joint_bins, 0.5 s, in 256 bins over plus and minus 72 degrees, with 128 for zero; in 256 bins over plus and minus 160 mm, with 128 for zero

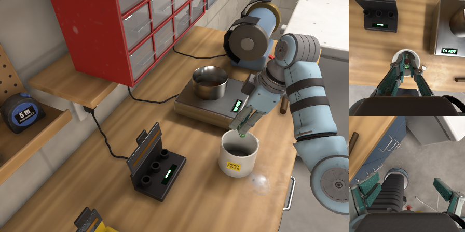R joints 70 0 45 0 -115 0, 553 -212 246, 0 0 -100, 0 -100 0, 120. L joints 18 41 108 28 -110 56, 401 429 163, 23 24 -94, 76 -64 2, 12. Torso joints 488. Camera -6 710 653, 69 -19 -70, -31 -95 -5

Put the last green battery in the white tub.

128 128 128 128 128 128 255 131 115 107 114 130 99 0 128
